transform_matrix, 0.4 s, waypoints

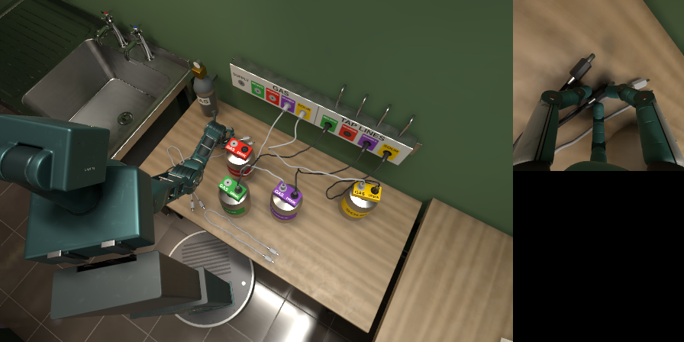R 540 -256 23, 15 -39 -91, -67 -71 20, 25, tips 0 -21 153, 18 10 151, -18 10 152. Base. Camera -214 -284 1293, 40 -6 -91, -19 -98 -2
matrix: 0.726 -0.671 0.149 0.540 -0.580 -0.714 -0.392 -0.256 0.370 0.198 -0.908 0.023; gripper: 0.025; thumb: 0.000 -0.021 0.153; index: 0.018 0.010 0.151; middle: -0.018 0.010 0.152
base: 0.000 0.000 0.000

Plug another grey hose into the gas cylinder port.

matrix: 0.728 -0.671 0.145 0.542 -0.575 -0.711 -0.405 -0.263 0.375 0.212 -0.903 0.015; gripper: 0.026; thumb: 0.000 -0.018 0.153; index: 0.020 0.012 0.153; middle: -0.018 0.011 0.153
